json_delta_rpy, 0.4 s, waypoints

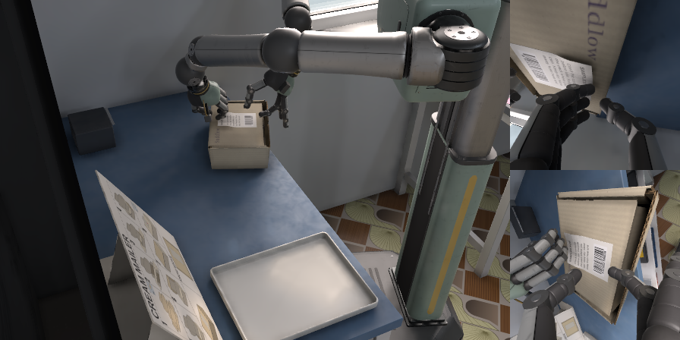R 434 -190 916, 60 6 -79, -79 -10 -61, 37, tips 0 -28 145, 23 101 130, 0 27 146, -23 103 129. L 558 -209 899, -24 -49 -84, 97 -5 -25, 14, tips 0 16 145, 23 -9 143, 0 -15 147, -23 -14 147. Base. Camera 548 1230 1820, -6 -78 -62, -100 7 1

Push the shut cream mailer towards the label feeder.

{"right": {"position": {"x": 2.1, "y": -0.7, "z": -1.8}, "rotation": {"roll": 0.0, "pitch": 0.1, "yaw": 0.0}, "thumb": {"thumb_x": 0.0, "thumb_y": -0.6, "thumb_z": 0.0}, "index": {"index_x": 0.0, "index_y": 1.9, "index_z": -1.3}, "middle": {"middle_x": 0.0, "middle_y": 0.3, "middle_z": 0.0}, "ring": {"ring_x": 0.0, "ring_y": 0.0, "ring_z": 0.1}}, "left": {"position": {"x": 4.0, "y": 1.8, "z": -11.2}, "rotation": {"roll": -0.3, "pitch": -1.5, "yaw": 0.1}, "thumb": {"thumb_x": 0.0, "thumb_y": 0.8, "thumb_z": 0.3}, "index": {"index_x": 0.0, "index_y": 15.5, "index_z": -3.7}, "middle": {"middle_x": 0.0, "middle_y": -0.3, "middle_z": 0.1}, "ring": {"ring_x": 0.0, "ring_y": -0.1, "ring_z": -0.1}}, "base": {"forward": -0.1, "left": 0.1, "turn_left": 0.0}}
